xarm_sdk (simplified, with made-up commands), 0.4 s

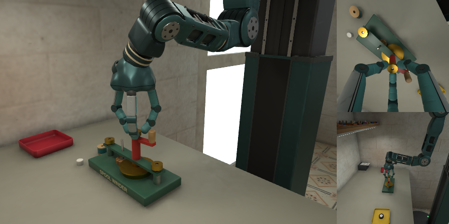R 408 2 130, 0 1 -100, -46 89 0, 24, tips 0 -20 152, 17 10 152, -18 10 152. Base. Camera 628 484 340, -51 -80 -31, -84 54 0
arm.set_servo_cartesian([407.6, 2.2, 130.4, 179.7, 0.3, -152.8])
arm.set_gripper_position(138)
arm.move_thumb(0.0, -20.3, 151.9)
arm.move_index(17.3, 10.0, 151.7)
arm.move_middle(-17.9, 10.3, 152.1)
base.move(0.0, 0.0, 0.0)

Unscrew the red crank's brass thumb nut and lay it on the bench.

arm.set_servo_cartesian([408.9, 2.6, 129.8, 180.0, -0.1, -191.9])
arm.set_gripper_position(22)
arm.move_thumb(0.0, 2.7, 139.9)
arm.move_index(-10.3, -5.9, 133.6)
arm.move_middle(10.7, -5.6, 133.9)
